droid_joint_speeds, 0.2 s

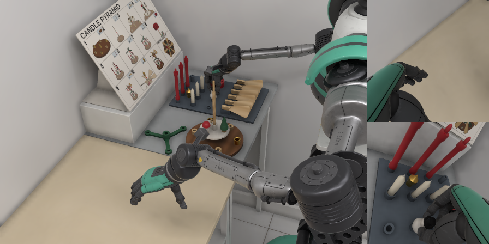R joints 12 36 -22 83 8 -60 56, 502 -367 59, -1 1 -100, 84 -54 -1, 5, tips 15 32 124, 16 61 125, 7 43 71, -10 40 63, -21 39 57. L joints 63 92 -86 122 49 -41 49, 406 358 227, -1 0 -100, -100 0 1, 96, tips 15 12 123, 21 -106 124, 4 -106 125, -13 -107 122, -28 -104 102. Torso joints 442. Base. Camera 45 1028 1075, 31 -72 -62, -93 -35 -6

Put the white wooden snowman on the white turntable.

[-0.08, 0.13, 0.04, 0.41, 0.13, -0.22, -0.11, 1.00, 0.000, 0.000, 0.000, 0.000, 0.000, 0.000, 0.000, 0.000, -0.005, 0.000, 0.000, -0.005, -0.003, 0.000, -0.009, 0.00, 0.00, 0.00, 0.00, 0.00, 0.00, 0.00, 0.00, 0.000, 0.000, 0.000, 0.000, 0.000, 0.000, 0.000, 0.000, 0.000, 0.000, 0.000, 0.000, 0.000, 0.000, 0.000, 0.000, 0.000, 0.000, 0.00]
